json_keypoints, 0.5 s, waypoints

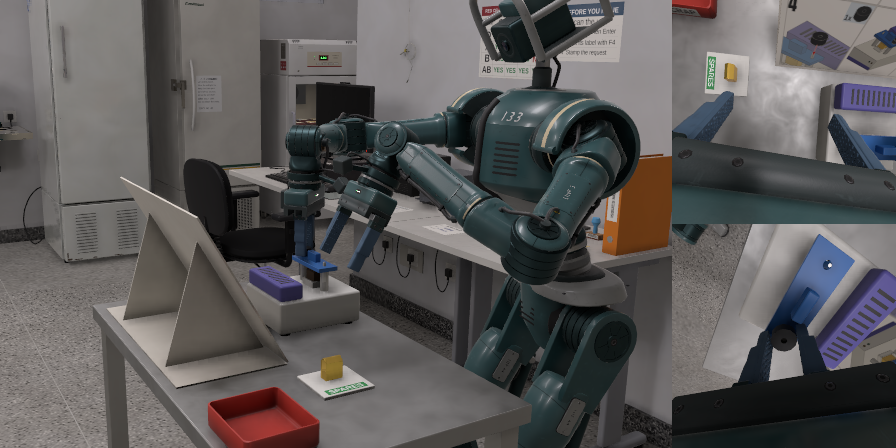R 512 -17 131, 1 0 -100, 52 85 0, 29. L 497 204 175, 47 6 -88, 14 -99 1, 110. Base. Camera 820 1393 503, -25 -94 -22, -97 25 1
{"right": {"points": [511.0, -16.9, 251.3, 499.0, -38.0, 131.3, 524.6, 3.5, 131.3]}, "left": {"points": [440.2, 196.8, 280.6, 506.2, 139.6, 175.7, 487.4, 268.3, 174.3]}, "base": [0.0, 0.0, 0.000]}

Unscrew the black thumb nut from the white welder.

{"right": {"points": [511.9, -16.5, 251.3, 485.4, -14.6, 131.3, 538.6, -19.9, 131.4]}, "left": {"points": [440.3, 196.8, 280.5, 506.3, 139.7, 175.6, 487.5, 268.3, 174.3]}}
